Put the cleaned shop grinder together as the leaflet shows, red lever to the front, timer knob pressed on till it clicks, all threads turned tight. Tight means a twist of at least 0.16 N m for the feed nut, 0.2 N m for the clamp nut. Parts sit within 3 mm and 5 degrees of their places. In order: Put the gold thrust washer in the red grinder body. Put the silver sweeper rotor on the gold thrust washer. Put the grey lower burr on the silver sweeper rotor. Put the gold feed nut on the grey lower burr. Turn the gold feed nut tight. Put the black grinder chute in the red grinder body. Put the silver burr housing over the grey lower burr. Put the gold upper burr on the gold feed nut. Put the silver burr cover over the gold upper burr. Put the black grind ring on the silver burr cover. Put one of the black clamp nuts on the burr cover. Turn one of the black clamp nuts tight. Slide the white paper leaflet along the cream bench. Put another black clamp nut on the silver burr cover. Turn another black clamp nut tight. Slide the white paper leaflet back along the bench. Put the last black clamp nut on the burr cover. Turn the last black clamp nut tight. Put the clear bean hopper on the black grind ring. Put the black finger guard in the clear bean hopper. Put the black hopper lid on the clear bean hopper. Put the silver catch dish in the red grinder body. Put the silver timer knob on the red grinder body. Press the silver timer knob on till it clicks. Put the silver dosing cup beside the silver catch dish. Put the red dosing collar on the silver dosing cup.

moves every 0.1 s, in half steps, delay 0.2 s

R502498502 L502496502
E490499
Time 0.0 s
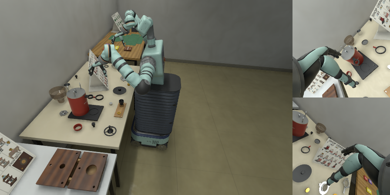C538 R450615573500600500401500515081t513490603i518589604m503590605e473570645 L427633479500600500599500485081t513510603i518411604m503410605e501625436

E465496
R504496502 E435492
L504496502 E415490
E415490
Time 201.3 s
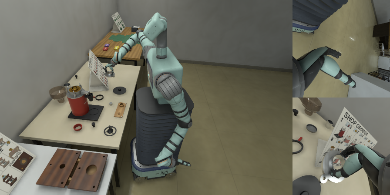C538 R424678566500600500406500535052t513508605i518572606m504573605e494605606 L583743384595493469477419447081t513510603i518411604m503410605e571680421

R467464434498462502500t504535491
R467464436500462500500
R467466436500464500500
R467468436498464500500
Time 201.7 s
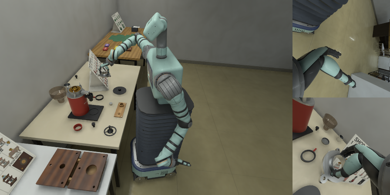C538 R417671552500600500400500507052t513508605i518572606m504573605e487612604 L583743384595493469477419447081t513510603i518411604m503410605e571680421

R467468436498462500500
R467468436498462502500
R468468438498464502500
R470468437500464502500
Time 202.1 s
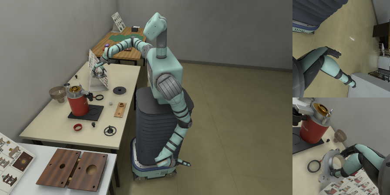C538 R409665537501600500402501478052t514508605i518572606m504572605e477619600 L583743384595493469477419447081t513510603i518411604m503410605e571680421

R470470437500464502500
R470472439500464500500
R470472439498462500500
R468472440498462502500t501535491
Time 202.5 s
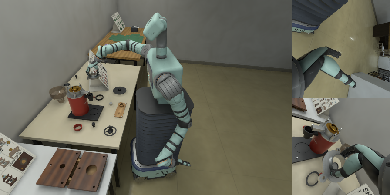C538 R401659524501600500413501451052t514508605i518572606m504572605e466623591 L583744384595493469477419447081t513510603i518411604m503410605e571680421

R470474439500464502500
R470474439500464502500
R470476441498464502500
R468478442498464502500
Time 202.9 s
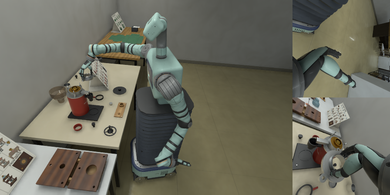C538 R394654510501600500430501428052t514508605i518572606m504572605e455625580 L583743384595493469477419447081t513510603i518411604m503410605e571680421

R468480442500464500500
R468482442500464500500
R466484444500464502500
R465490446500464502500
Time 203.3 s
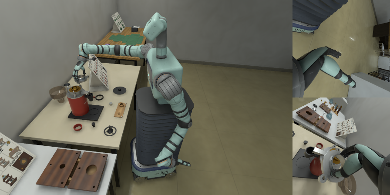C538 R386650497501600500454500411052t514508605i518572606m504572605e445624564 L583743384595493469477419447081t513510603i518411604m503410605e571680421

R472506455498470502500
R484528470498482502500
R494528487500492502500
R500512498
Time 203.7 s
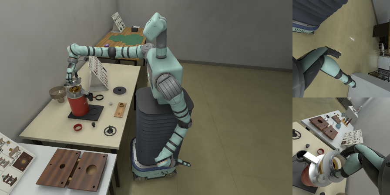C538 R379651486501600499477500403052t513508605i518572606m504572605e440624548 L583744383595493469477419447081t513510603i518411604m503410605e571680421

R502500502
hold
hold
R505502505501500504500
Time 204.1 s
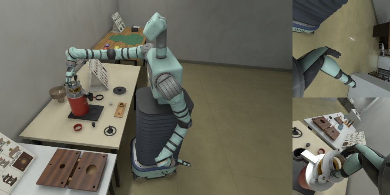C538 R378655485501600500479500402052t513508605i518572606m504572605e440625547 L583744383595493469477419447081t513510603i518411604m503410605e571680421

R507508509501498508500
R505514507
R502520504
R502526502
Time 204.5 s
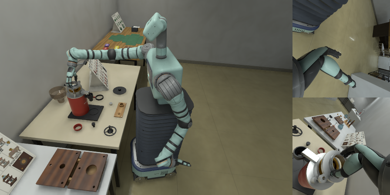C538 R379657486497600500480500402052t513508605i518572606m504572605e441627550 L583744383595493469477419447081t513510603i518411604m503410605e571680421

R502530502
R502516502
hold
hold
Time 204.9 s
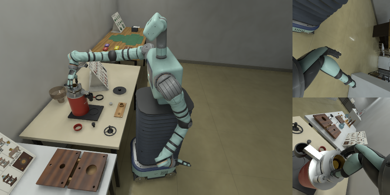C538 R379663486497600500480500402052t513508605i518572606m504573605e441630549 L583744383595493469477419447081t513510603i518411604m503410605e571680421

R502498504t500527495i499482498m500489498
Rt500509500i500494500m500496500
Rt500499500i500501500m500501500
Rt500499500i500501500m500501500
Rt500498500i500501500m500502500
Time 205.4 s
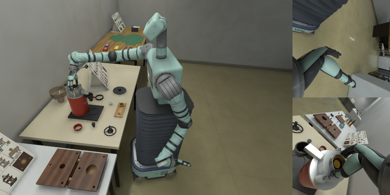C538 R379663486497600500480500402054t513507605i518574606m503574606e441630549 L583744383595493469477419447081t513510603i518411604m503410605e571680421

R502496502t500498500i500501500m500502500
Rt500493499i500505500m500505500
Rt500489499i499511499m500510499
Rt500486499i499514498m500513500
Ri500509499
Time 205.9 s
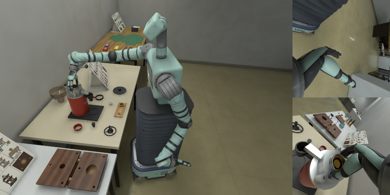C538 R379663486497600500480500402063t513502604i518578606m503578606e441630549 L583744383595493469477419447081t513510603i518411604m503410605e571680421

Rm500504500
Rt500499500i500499501
Rm500499500
Rm500499500
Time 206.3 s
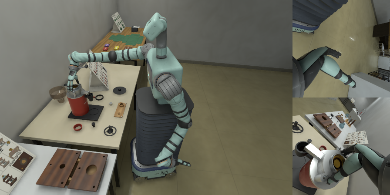C538 R379663486497600500480500402081t513490603i518589604m503589605e441630549 L583744383595493469477419447081t513510603i518411604m503410605e571680421

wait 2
R502492500
R502472500
R502448502500502500500
R502424500500510500500
R502408500500522500500
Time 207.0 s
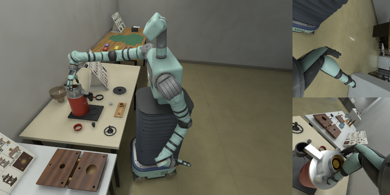C538 R379659486497600500480500402081t513491604i518588605m503588605e441627550 L583744383595493469477419447081t513510603i518411604m503410605e571680421

R502402500500528500500
R502402502500532500500
R502402502500534500500
R502402500500534500500
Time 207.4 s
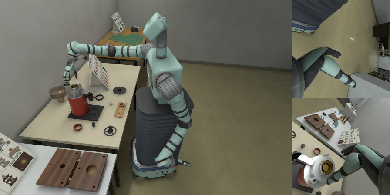C538 R379639486497600501463500407081t513491604i518588605m503588605e439616552 L583744383595493469477419447081t513510603i518411604m503410605e571680421

R502402500500532498500
R502406500500532498500
R502408502500534500500
R502412502500532502500
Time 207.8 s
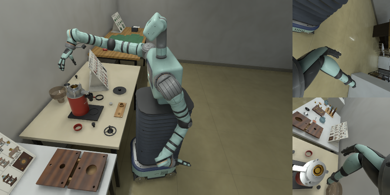C538 R379618486499600501440500420081t513491604i518588605m503588605e439602551 L583744383595493469477419447081t513510603i518411604m503410605e571680421

R502426500500524502500
R504448499500518500500
R502472500500510500500
hold
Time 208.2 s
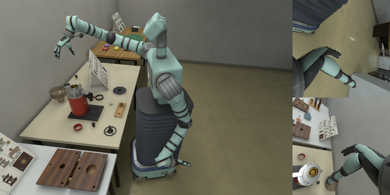C538 R379601486499600502424500434081t513491604i518588605m503588605e440591548 L583744383595493469477419447081t513510603i518411604m503410605e571680421

hold
hold
hold
R504496501 B499499506
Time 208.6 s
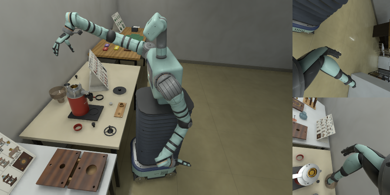C538 R378599486499600502423500437081t513491604i518588605m503588605e440590547 L583744383595493469477419447081t513510603i518411604m503410605e571680421

B498497516
B497496527
B496494538
B495492548
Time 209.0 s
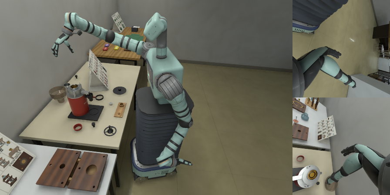C538 R379599480499600502426500433081t513491604i518588605m503588605e438590544 L588744387596493473479419446081t513510603i518411604m503410605e575680424

B494490556
B493489563
B492488569
B492488574
